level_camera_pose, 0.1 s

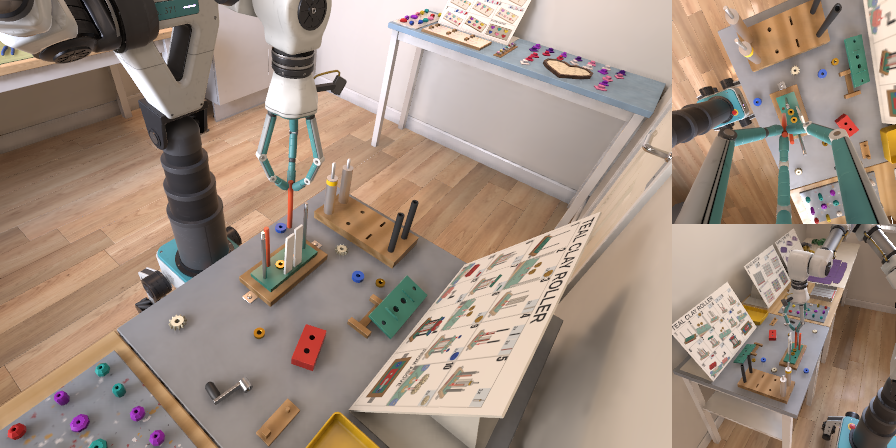R -40 431 548, 0 100 0, 1 0 -100, 6, tips 0 -8 199, 9 5 199, -8 5 199. Base. Camera 637, 7 69 72, 100 -10 0
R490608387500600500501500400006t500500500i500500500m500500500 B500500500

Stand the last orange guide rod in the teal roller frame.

R490621387500600499501499400000t500506498i493496497m507495497
